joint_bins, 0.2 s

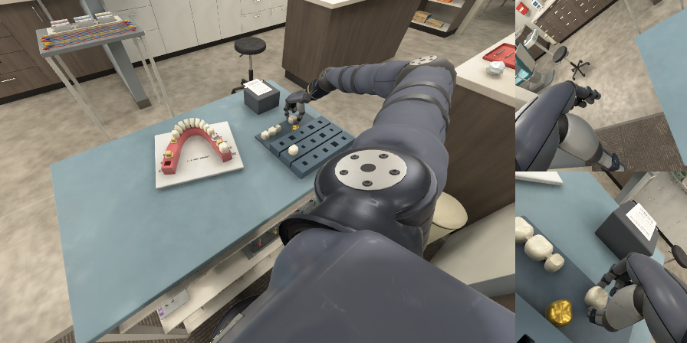R joints 65 91 -95 64 135 -34 -49, 421 -700 26, 0 1 -100, 100 -4 0, 17, tips 15 24 125, 15 68 126, 6 43 74, -10 40 66, -21 39 59. L joints 87 62 -56 127 74 -99 59, 460 240 311, 0 0 -100, -100 0 0, 96, tips 15 12 123, 21 -106 124, 4 -106 125, -13 -107 122, -28 -104 102. Torso joints 723. Base. Head -52 52. Camera 97 -59 567, 38 -48 -79, -78 -62 0

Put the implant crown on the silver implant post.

128 128 128 128 128 128 128 3 128 129 128 128 127 128 128 128 128 128 128 128 128 128 128 128 128 128 128 128 128 128 255 128 128 128 128 128 128 128 128 128 128 128 128 128 128 128 128 128 128 128 128 128
